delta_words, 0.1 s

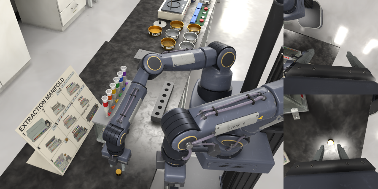R -99 1049 603, 0 100 0, 94 0 -33, 44. L 81 684 352, 0 100 0, -8 0 -100, 110. Base. Camera 1115, 0 71 70, 100 0 0

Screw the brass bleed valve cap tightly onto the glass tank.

R down 8 tipaway 0 L right 0 tipaway 0 B500500500
